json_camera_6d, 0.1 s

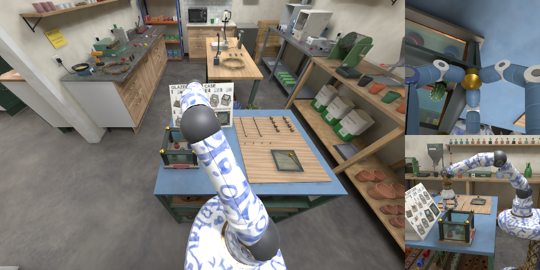R -37 -36 776, -2 67 75, 99 12 -9, 19, tips 0 -19 132, 15 8 131, -14 9 132. Base. Head 0 49. Camera 1603, 0 -66 -75
{"arm": {"position": [-0.037, -0.036, 0.776], "rotation": [0.151, -0.736, 0.660, 0.988, 0.123, -0.089], "gripper": 0.019, "thumb": [0.000, -0.019, 0.132], "index": [0.015, 0.008, 0.131], "middle": [-0.014, 0.009, 0.132]}, "base": [0.000, 0.000, 0.000], "head": [0.000, 0.849]}

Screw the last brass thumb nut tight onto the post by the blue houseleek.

{"arm": {"position": [-0.036, -0.036, 0.775], "rotation": [0.616, -0.580, 0.533, 0.787, 0.466, -0.403], "gripper": 0.004, "thumb": [0.000, -0.010, 0.127], "index": [0.004, 0.003, 0.124], "middle": [-0.003, 0.002, 0.124]}, "base": [0.000, 0.000, 0.000], "head": [-0.002, 0.849]}
